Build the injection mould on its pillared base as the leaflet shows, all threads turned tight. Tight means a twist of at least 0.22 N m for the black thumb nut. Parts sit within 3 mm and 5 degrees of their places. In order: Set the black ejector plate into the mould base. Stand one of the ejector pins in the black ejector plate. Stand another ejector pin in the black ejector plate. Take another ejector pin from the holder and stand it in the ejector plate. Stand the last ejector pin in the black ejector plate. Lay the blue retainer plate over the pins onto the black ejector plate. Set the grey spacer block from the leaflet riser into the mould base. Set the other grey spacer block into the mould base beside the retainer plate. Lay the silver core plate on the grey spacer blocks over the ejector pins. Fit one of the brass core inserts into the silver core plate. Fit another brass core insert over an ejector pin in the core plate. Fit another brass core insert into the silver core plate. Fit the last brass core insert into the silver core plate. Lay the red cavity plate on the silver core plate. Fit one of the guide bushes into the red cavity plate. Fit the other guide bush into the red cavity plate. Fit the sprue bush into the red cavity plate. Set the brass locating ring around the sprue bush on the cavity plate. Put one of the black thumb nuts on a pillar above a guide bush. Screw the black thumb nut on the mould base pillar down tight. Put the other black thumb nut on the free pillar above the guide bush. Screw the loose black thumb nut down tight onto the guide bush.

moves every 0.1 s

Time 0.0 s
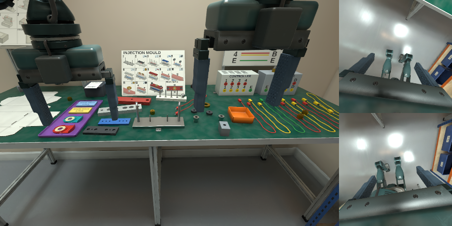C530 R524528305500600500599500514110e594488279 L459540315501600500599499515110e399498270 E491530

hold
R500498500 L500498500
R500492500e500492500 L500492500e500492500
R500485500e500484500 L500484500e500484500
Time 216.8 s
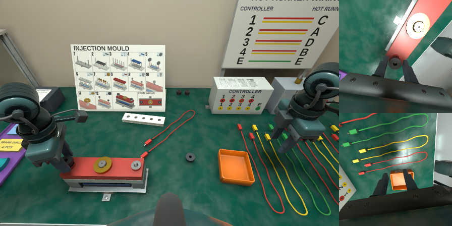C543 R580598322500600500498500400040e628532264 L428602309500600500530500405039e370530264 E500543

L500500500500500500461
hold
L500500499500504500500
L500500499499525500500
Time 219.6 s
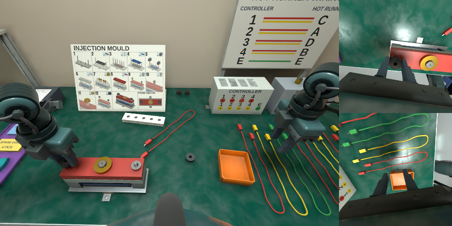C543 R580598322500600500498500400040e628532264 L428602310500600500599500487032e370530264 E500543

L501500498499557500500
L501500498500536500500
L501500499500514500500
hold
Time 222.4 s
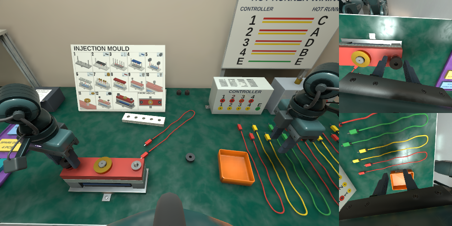C543 R580598322500600500498500400040e628532264 L429602309500600500400500510044e370531264 E500543

L500500500500440500500
L500500501500439500500
L500500500500439500500
L500500500501439500500e500499500
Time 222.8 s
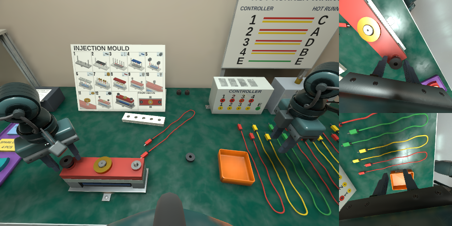C543 R580598322500600500498500400040e628532264 L428602309500600500429500430044e370531265 E500543

L500500500501439500500
L500500500500439500500
L500500500500440500500
L500500500500444500500e500499500
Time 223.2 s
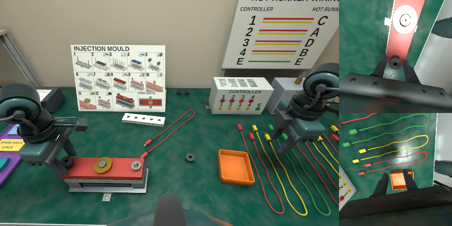C543 R580598322500600500498500400040e628532264 L429602309500600500507500400044e370531264 E500543

L500500500500464500500
L500500500500485500460
L500500500500497500460
L500500500500500500461
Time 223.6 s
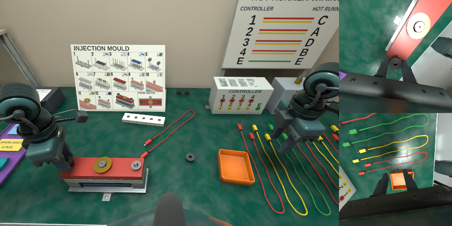C543 R580598322500600500498500400040e628532264 L428602310500600500530500405033e370531264 E500543

hold
L500500499500505500500
L500500499500525500500
L500500499499547500500
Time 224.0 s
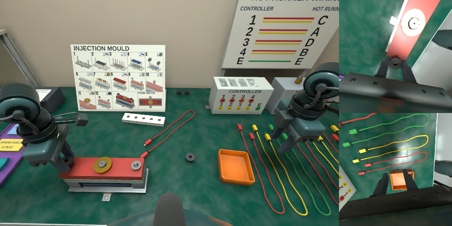C543 R580598322500600500498500400040e628532264 L428602309500600500516500401033e370531264 E500543

L500500499499558500500e500498500
L500500499499560500500
L500500500500561500500
L500500500500561500500
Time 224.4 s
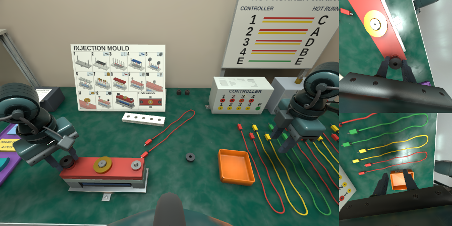C543 R580598322500600500498500400040e628532264 L428602309500600500428500430033e370531264 E500543

L500500500500561500500e501497501
L501500500500561500500
L501500500500561500500
L501500500500561500500
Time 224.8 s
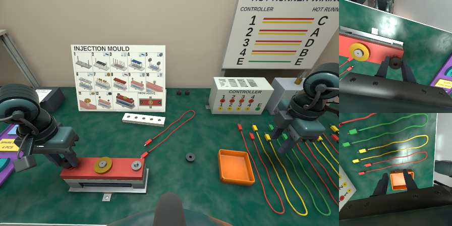C543 R580598322500600500498500400040e628532264 L428602309501600500401500510033e370531264 E500543

L501500500500561500500e501498501
L501500500500561500500
L502500500500561500500
L502500500500561500500
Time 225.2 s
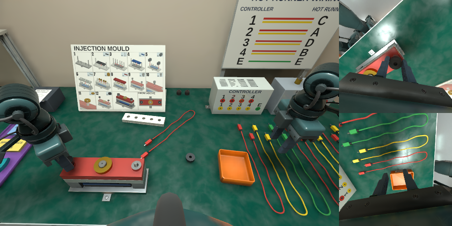C543 R580598322500600500498500400040e628532264 L428602309500600500444500583033e370531264 E500543

L502500500500561500500e501498502
L502500500500561500500
L502500499499561500500
L502500499499561500500
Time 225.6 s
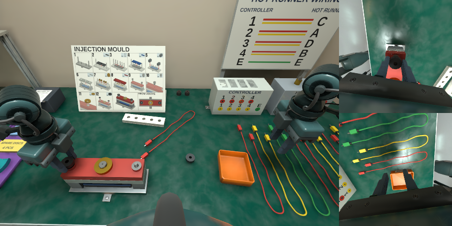C543 R580599322500600500498500400040e628532265 L428603310500600501517499598032e370531264 E500543

L502500499499561500500e501499501
L502500499499561500500
L502500499499561500500
L501500499499561500500e501498502
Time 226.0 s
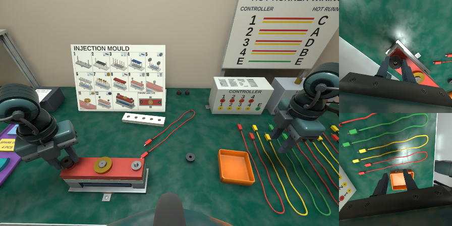C543 R580598322500600500498500400040e628532264 L428602310500600501587499550032e370531264 E500543

L501500499499561500500
L501500499499561501500
L501500499500561501500
L501500499500557501500e501498501
